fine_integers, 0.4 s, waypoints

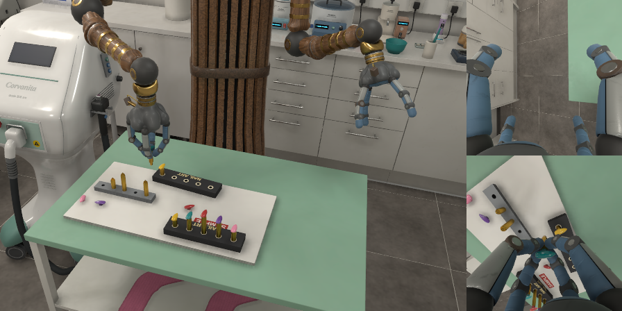R 591 -330 939, 0 0 -100, 10 99 0, 9, tips 0 -14 178, 15 0 178, 0 14 178, -14 0 179. L 625 439 1079, 54 19 -82, 31 -95 -2, 195, tips 0 110 179, 110 0 179, 0 -110 179, -110 0 179. Base. Camera 1797 -212 1721, -83 11 -55, 10 99 4
59073,-32988,93949,1593,31366,16,880,0,-1425,17839,1467,4,17839,-2,1416,17836,-1383,18,17863,62476,43892,107918,-28577,-4453,-8967,19540,0,10976,17883,10984,0,17879,-1,-10979,17881,-10982,2,17879,0,0,0

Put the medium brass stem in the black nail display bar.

58403,-26946,91569,-3934,31191,49,0,0,59,16949,-615,6,16548,-2,-673,16551,804,18,16476,62465,43893,107911,-28581,-4453,-8969,19540,0,10979,17881,10987,0,17877,0,-10987,17877,-10987,2,17877,-11,-13,1
